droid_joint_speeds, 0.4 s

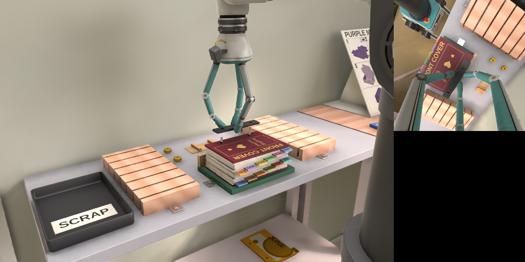R joints 42 41 -67 108 54 -89 58, 497 -179 882, -1 0 -100, 100 2 -1, 22, tips 0 -19 199, 13 10 199, -14 10 199. Torso joints 531. Base. Camera -93 255 1144, 81 -47 -35, -51 -86 -2

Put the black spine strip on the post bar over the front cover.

[0.00, -0.05, -0.02, -0.09, 0.00, 0.00, -0.01, 0.96, 0.000, 0.000, 0.000, 0.000, 0.000, 0.000, 0.000, 0.000, 0.000, 0.000, 0.000, 0.000, 0.000]
